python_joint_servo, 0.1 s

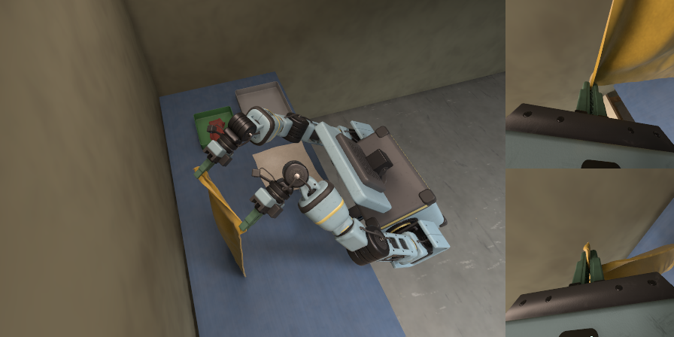R joints 155 8 -72 33 -99 67 -95, 753 -109 1318, 83 31 -47, -35 -38 -86, 4. L joints 164 5 -84 53 60 -95 -32, 662 115 1331, 82 31 -48, -45 -16 -88, 3. Torso joints 307. Base. Camera 716 482 2179, -13 -54 -83, -96 29 -4
right.servo_j([2.714, 0.138, -1.259, 0.575, -1.721, 1.169, -1.660])
right.gripper.move(0.004)
left.servo_j([2.869, 0.095, -1.473, 0.918, 1.054, -1.660, -0.565])
left.gripper.move(0.003)
torso.move(0.307)
base.move(0.000, 0.000, 0.000)

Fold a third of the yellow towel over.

right.servo_j([2.712, 0.120, -1.263, 0.567, -1.723, 1.170, -1.647])
right.gripper.move(0.000)
left.servo_j([2.872, 0.120, -1.464, 0.944, 1.057, -1.668, -0.561])
left.gripper.move(0.000)
